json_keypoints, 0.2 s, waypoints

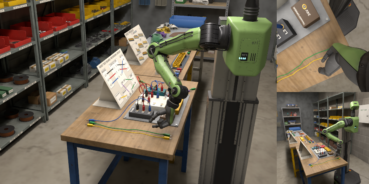R 111 -418 874, 21 -86 -46, -15 44 -88, 11, tips 15 29 124, 15 65 125, 7 44 74, -10 41 66. Base. Camera 1561 -299 1676, -91 -12 -40, -14 99 1
{"arm": {"points": [85.3, -314.5, 929.5, 113.0, -424.4, 887.3, 108.4, -410.9, 860.1], "thumb": [15.0, 28.7, 123.8], "index": [15.4, 65.1, 125.4], "middle": [6.6, 43.9, 74.5], "ring": [-10.2, 40.5, 65.6]}, "base": [0.0, 0.0, 0.000]}

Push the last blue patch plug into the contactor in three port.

{"arm": {"points": [77.1, -332.1, 924.7, 109.3, -442.4, 886.9, 100.7, -431.1, 859.3], "thumb": [14.9, 28.5, 123.6], "index": [15.3, 64.9, 125.4], "middle": [6.6, 43.9, 74.6], "ring": [-10.4, 40.0, 65.5]}, "base": [0.2, 0.0, 0.000]}
